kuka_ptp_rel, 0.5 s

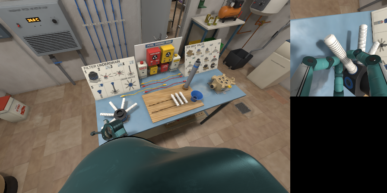R joints -7 -8 120 28 -96 52, 436 83 909, 65 0 -76, 49 -76 42, 11, tips 0 -6 145, 24 14 153, -7 4 148. Torso joints 755. Base. Head -26 55. Camera 95 -31 1639, 52 -25 -82, -44 -90 0

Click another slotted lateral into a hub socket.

PTP_REL {A1 4.72, A2 0.62, A3 -0.50, A4 1.56, A5 -2.18, A6 -3.71}
GRIP(17.4)
SET_thumb({thumb_x 0.0, thumb_y 8.6, thumb_z -6.9})
SET_index({index_x -9.8, index_y -5.9, index_z -12.9})
SET_middle({middle_x 9.3, middle_y -5.2, middle_z -12.0})
SET_base({forward -0.2, left 0.0, turn_left 0.11})
